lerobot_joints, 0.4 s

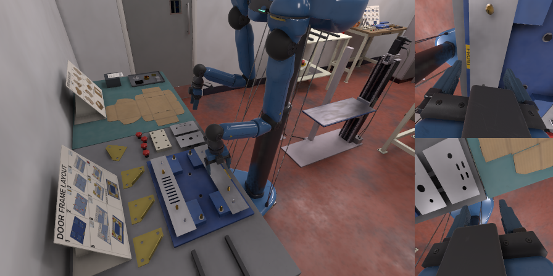R joints 0 -23 134 -1 -102 -1, 319 -219 131, 16 -1 -99, 0 -100 1, 60. L joints 15 -14 119 -2 -113 78, 304 285 83, -15 -1 -99, 99 6 -15, 87. Torso joints 804. Base. Camera 553 952 861, -21 -74 -64, -97 25 3
{"right_j1.pos": 0.0, "right_j2.pos": -22.7, "right_j3.pos": 134.3, "right_j4.pos": -0.8, "right_j5.pos": -102.4, "right_j6.pos": -0.5, "right_grip.pos": 64, "left_j1.pos": 15.4, "left_j2.pos": -13.7, "left_j3.pos": 118.8, "left_j4.pos": -2.1, "left_j5.pos": -113.3, "left_j6.pos": 77.6, "left_grip.pos": 92, "t1.pos": 803.6, "forward.pos": 0.0, "left.pos": 0.0, "turn_left.pos": 0.0}

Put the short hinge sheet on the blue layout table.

{"right_j1.pos": -13.4, "right_j2.pos": -21.9, "right_j3.pos": 123.6, "right_j4.pos": 0.0, "right_j5.pos": -99.5, "right_j6.pos": 4.3, "right_grip.pos": 64, "left_j1.pos": -0.2, "left_j2.pos": -12.0, "left_j3.pos": 119.3, "left_j4.pos": -4.4, "left_j5.pos": -113.5, "left_j6.pos": 56.0, "left_grip.pos": 64, "t1.pos": 803.6, "forward.pos": -0.1, "left.pos": -0.2, "turn_left.pos": 0.0}
